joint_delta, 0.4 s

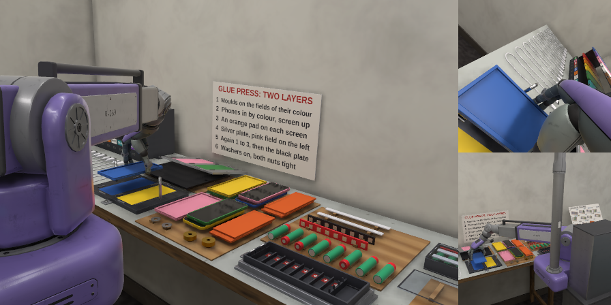R joints -36 84 126 29 -59 -67, 555 460 870, 14 -2 -99, 0 100 -2, 79, tips 15 -2 122, 24 92 122, 6 92 123, -8 28 65, -17 31 57. Torso joints 633. Base. Camera -128 -519 1237, 71 65 -27, 68 -73 2

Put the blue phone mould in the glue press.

R491466509511536488485t502525499i499484501m500490500r500500499l500500501 B500500500
